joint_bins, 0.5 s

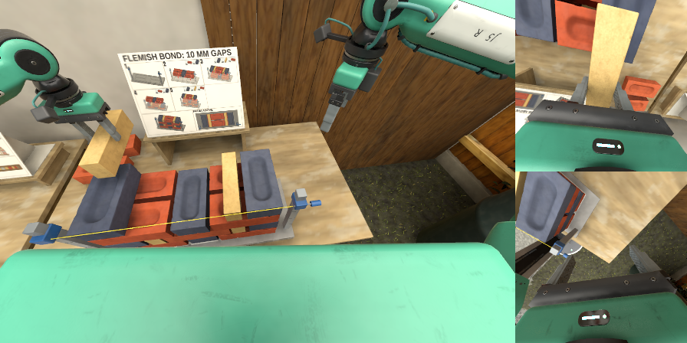R joints 107 48 -85 117 -72 100 16, 484 -197 462, 0 0 -100, 81 -58 0, 105. L joints 98 76 -87 113 95 -99 45, 490 432 381, 0 1 -100, -14 99 1, 46. Torso joints 658. Base. Head -1 56. Camera 127 1 736, 56 -1 -83, -1 -100 0

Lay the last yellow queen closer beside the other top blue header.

128 128 128 128 128 128 128 244 136 142 120 191 138 136 176 83 128 128 128 128 128 128
